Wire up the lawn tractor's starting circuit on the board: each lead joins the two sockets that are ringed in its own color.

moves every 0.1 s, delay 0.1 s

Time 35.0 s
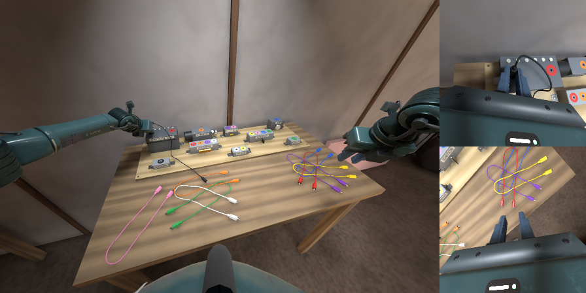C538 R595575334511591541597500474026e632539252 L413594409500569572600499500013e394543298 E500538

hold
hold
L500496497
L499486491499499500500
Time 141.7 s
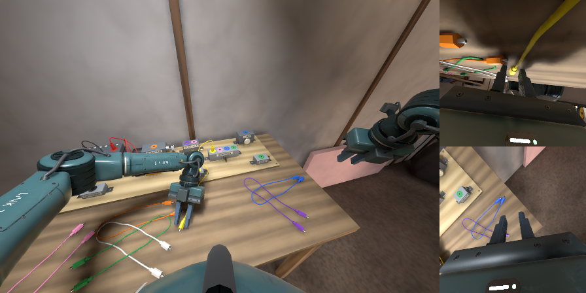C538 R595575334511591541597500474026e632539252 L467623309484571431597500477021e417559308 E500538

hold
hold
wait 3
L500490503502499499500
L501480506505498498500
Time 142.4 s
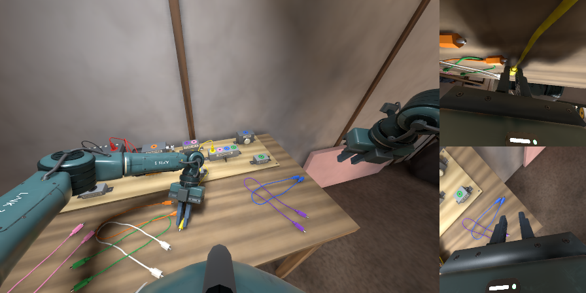C538 R595575334511591541597500474026e632539252 L467623309484571431597500477013e417559308 E500538

L503477509510495498500e485479499
L504479510514493498500
L503481513516491497500
L503482515517491497500
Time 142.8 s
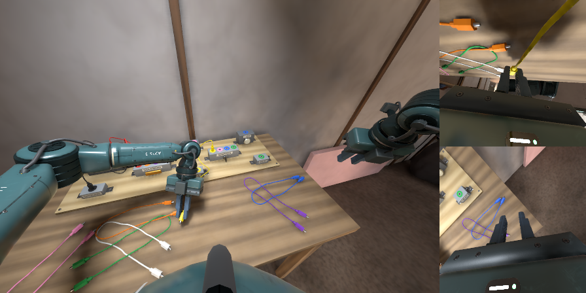C538 R595575334511591541597500474026e632539252 L468614312490580441599500483013e411551307 E500538

L503484519517491498500
L504486522517492499500
L503489524518492499500
L503490525518492500500
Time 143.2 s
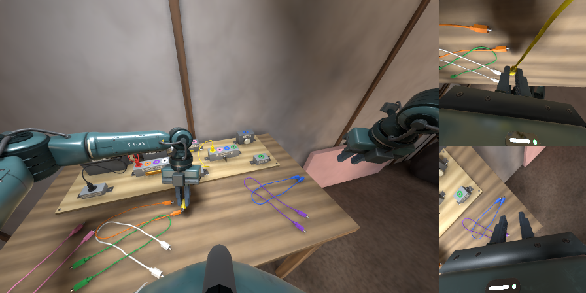C538 R595575334511591541597500474026e632539252 L469607320499593462600500496013e405544305 E500538

L503490525517491500500
L503490526517491501500
L502491526518492502500
L501490526518492502500
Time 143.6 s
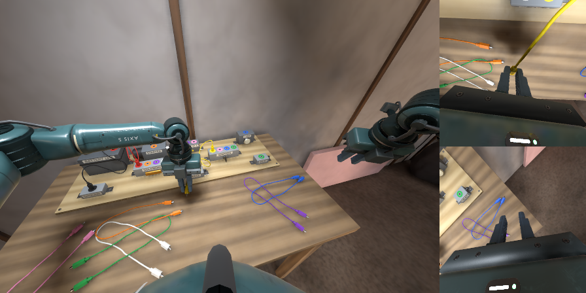C538 R595575334511591541597500474026e632539252 L471603330502599488600499509013e403540304 E500538

L501490525517492503500
L501489525517491503500
L502489525517492504500e506488503
L501489525517492504500e509487504
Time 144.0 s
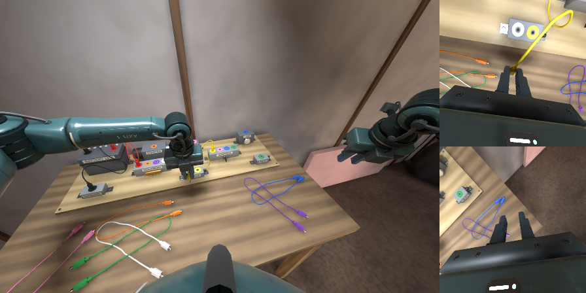C538 R595575334511591541597500474026e632539252 L471599341498599514598499521013e404536304 E500538

L501490525517492505500
L501492525517492506500
L502498525517491506500
L504504522517491506500
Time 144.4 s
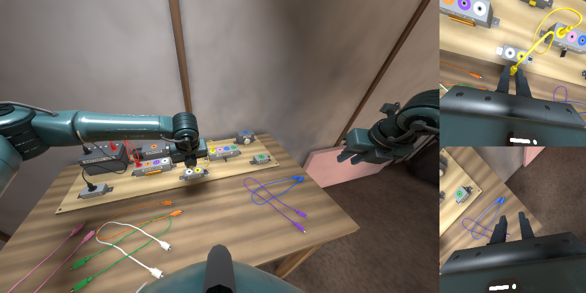C538 R595575334511591541597500474026e632539252 L472595351489593534595499531013e409532307 E500538

L505512516516492507500
L505516511516492508500
L504516507514493507500
L503513504510495505500
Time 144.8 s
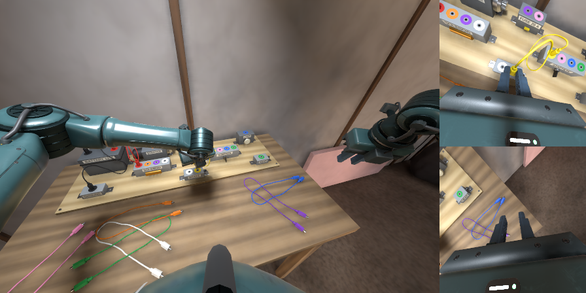C538 R595575334511591541597500474026e632539252 L473599359473579555590500545013e419534311 E500538

L502511502506497503500
L503510502
L502508502501499501500
L501505501
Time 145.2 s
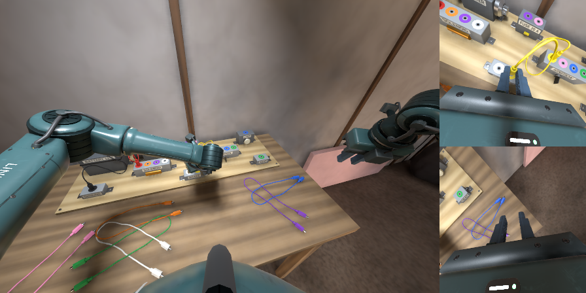C538 R595575334511591541597500474026e632539252 L475604361466571562587499549013e425538312 E500538

L501502500
hold
hold
L500500500
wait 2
L499501501499500500500
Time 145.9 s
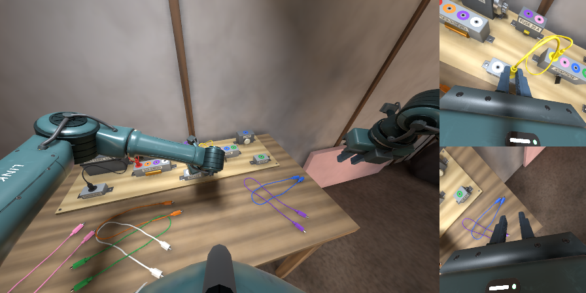C538 R595575334511591541597500474026e632539252 L475605361465571562587499550013e426539313 E500538

L499503502498500500500
L499505502497500500500
L500506502
L500506501
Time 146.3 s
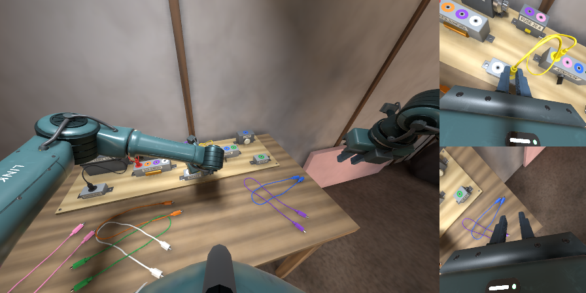C538 R595575334511591541597500474026e632539252 L475607362465572560587501550013e426539313 E500538

L499505500
L499504500
L500504500
L500505500
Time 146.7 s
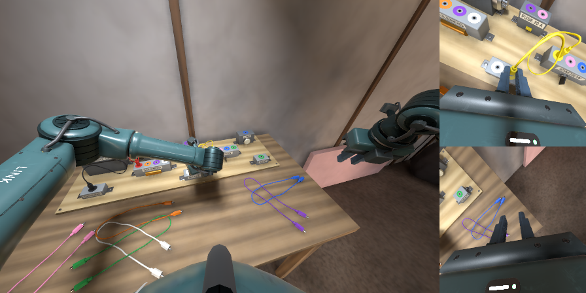C538 R595575334511591541597500474026e632539252 L475608362465573559587501550013e426540313 E500538

L500506500
L500507499
L500508499
L499509499
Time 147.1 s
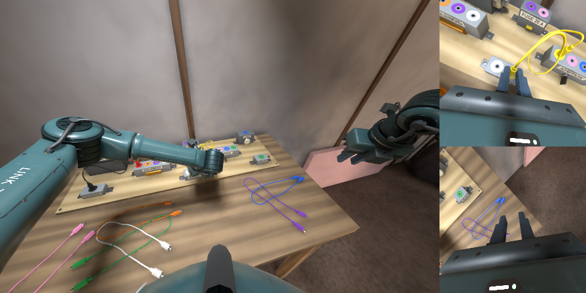C538 R595575334511591541597500474026e632539252 L475610362465572560587501550013e427542313 E500538

L499511499
L499513499
L499514498
L499514498
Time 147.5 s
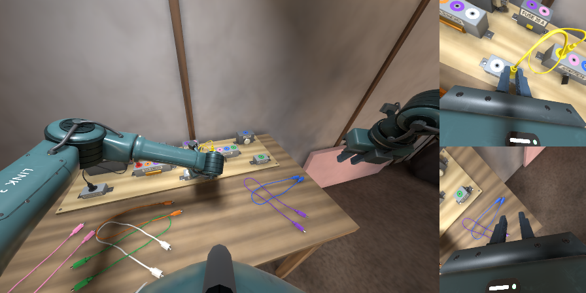C538 R595575334511591541597500474026e632539252 L475611363465571561587500550013e427543313 E500538

L499516498
L499519498
L499521498
L500502502499500500500
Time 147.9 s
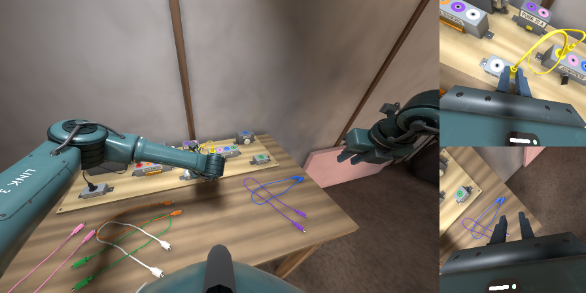C537 R595575334511591541597500474026e632539253 L475611363464569563587500550013e428543314 E500538

hold
hold
hold
hold
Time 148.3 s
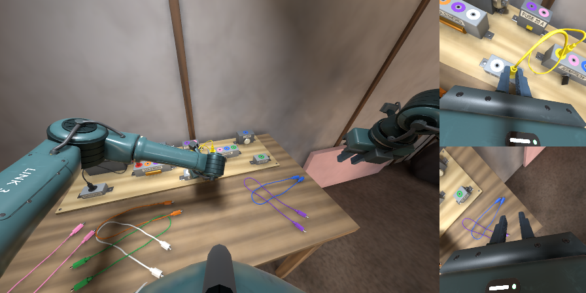C538 R595575334511591541597500474026e632539252 L475611362464570562586501550013e428543313 E500538

hold
L500500502
L500498502
hold
L500497502
hold
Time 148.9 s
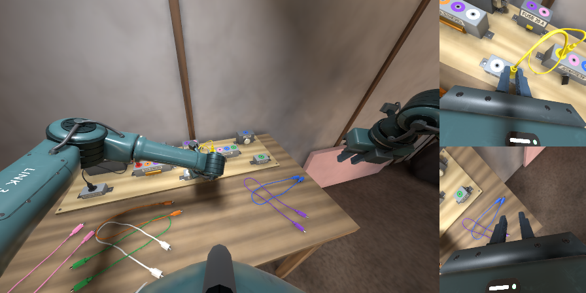C538 R595575334511591541597500474026e632539252 L475611362464570561587501550013e428542313 E500538

hold
L500500500500500500500
hold
hold
hold
L500500500500500500510
L500500500500500500508
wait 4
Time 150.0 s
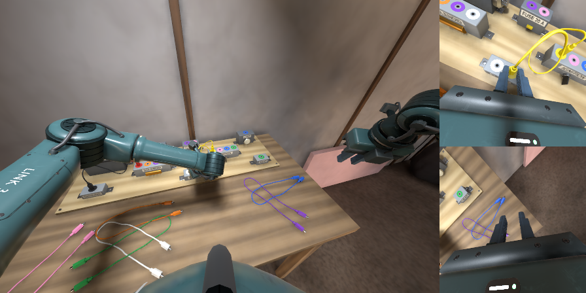C538 R595575334511591541597500474026e632539252 L475611362464571561587501550018e428542313 E500538

L501497498
L504488494499499499500
L506482489497496497500
L506483487492492494500
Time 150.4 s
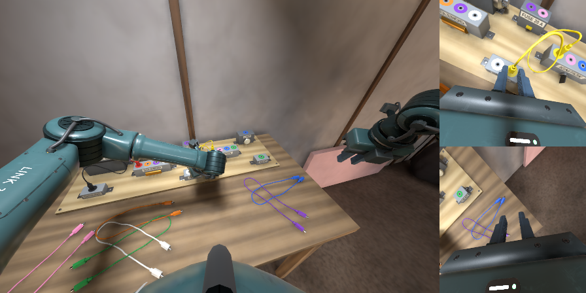C538 R595575334511591541597500474026e632539252 L476608360464572560586500551021e428541313 E500538

L505486485488490492505
L503487484488489491500
L499489483488489491500
L492494483488489490500
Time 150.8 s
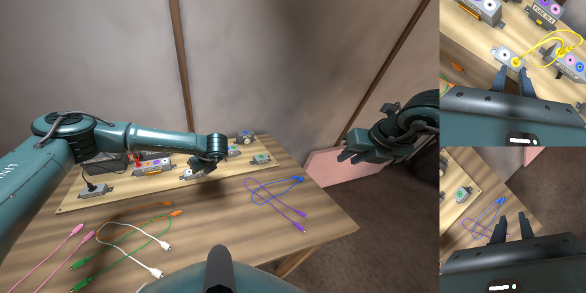C538 R595575334511591541597500474026e632539252 L478602354466584543578500563026e426538313 E500538

L487498484489489489500
L485502485489489489500
L484504487489489489500
L484505488490489489500
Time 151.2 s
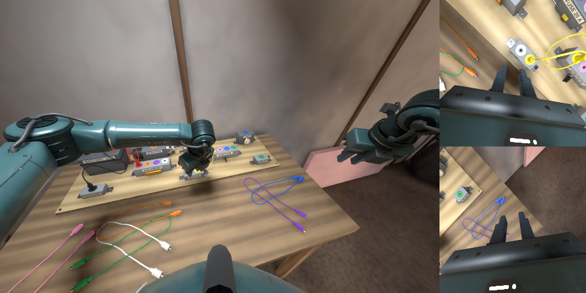C538 R595575334511591541597500474026e632539252 L472601347475594523567500575026e417539310 E500538

L484505488491489488500
L485505488491489487500
L485505489492489487500
L485504490492489487500
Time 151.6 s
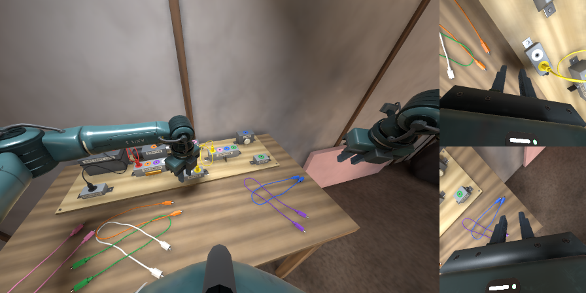C538 R595575334511591541597500474026e632539252 L466603342491599507554499584026e406543305 E500538

L485504489492489487500
L485503489493489487500
L485503490494489486500
L485503490495489486500
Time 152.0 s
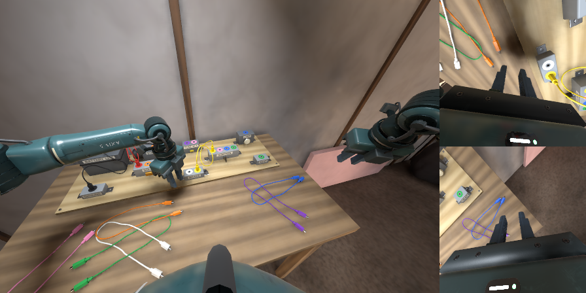C538 R595575334511591541597500474026e632539252 L459605337510599496539500592026e394546298 E500538

L485503491495489486500
L485503491496489485500
L485503491496489485500
L486502491497490485500
